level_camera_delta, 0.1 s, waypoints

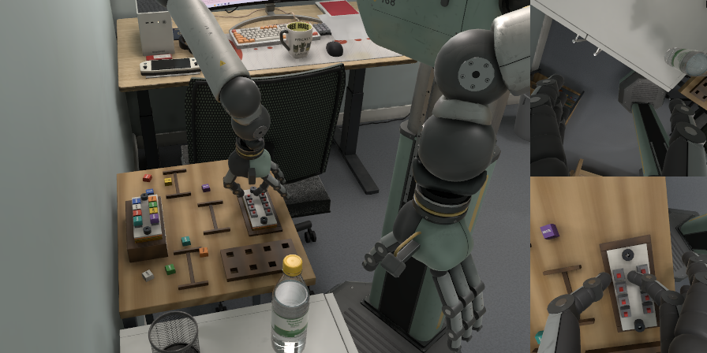R -33 766 960, -4 96 26, 99 0 13, 20, tips 0 -19 145, 23 82 142, 0 19 147, -23 88 141. L 200 535 458, 0 100 0, -65 0 76, 126, tips 0 76 145, 23 -74 147, 0 -74 147, -23 -74 147. Camera 1629, 0 60 80, 100 -1 0

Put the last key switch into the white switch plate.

R513489503500500499499t500500500i500510495m500499499r500508494 L500500501500500500500
